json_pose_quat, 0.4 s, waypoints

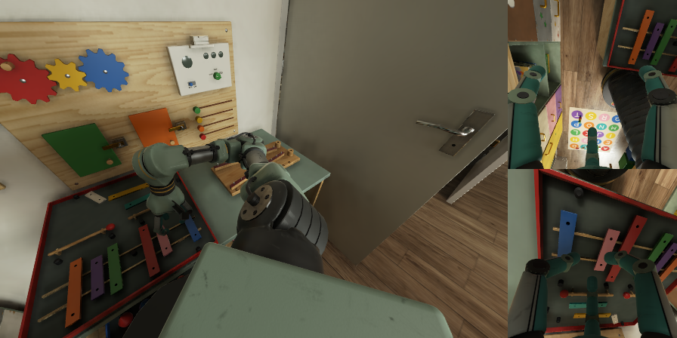R 378 -294 91, 12 11 -99, 80 58 16, 43, tips 0 -30 147, 25 14 147, -25 14 147. L 578 117 274, 0 0 -100, 0 -100 0, 142, tips 0 82 147, 71 -41 147, -71 -41 147. Base. Head -75 41. Camera 48 -82 577, 20 -72 -66, -96 -27 0
{"right": {"position": [0.378, -0.294, 0.091], "rotation": [0.030, 0.450, 0.889, 0.077], "gripper": 0.043, "thumb": [0.000, -0.030, 0.147], "index": [0.025, 0.014, 0.147], "middle": [-0.025, 0.014, 0.147]}, "left": {"position": [0.578, 0.117, 0.274], "rotation": [0.001, -1.000, 0.000, 0.001], "gripper": 0.142, "thumb": [0.000, 0.082, 0.147], "index": [0.071, -0.041, 0.147], "middle": [-0.071, -0.041, 0.147]}, "base": [0.000, 0.000, 0.000], "head": [-1.301, 0.723]}

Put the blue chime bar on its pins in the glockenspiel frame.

{"right": {"position": [0.347, -0.313, 0.084], "rotation": [-0.001, 0.328, 0.945, 0.002], "index": [0.026, 0.014, 0.147], "middle": [-0.026, 0.014, 0.147]}, "left": {"position": [0.578, 0.116, 0.275], "rotation": [0.000, -1.000, 0.000, 0.000]}, "head": [-1.299, 0.724]}
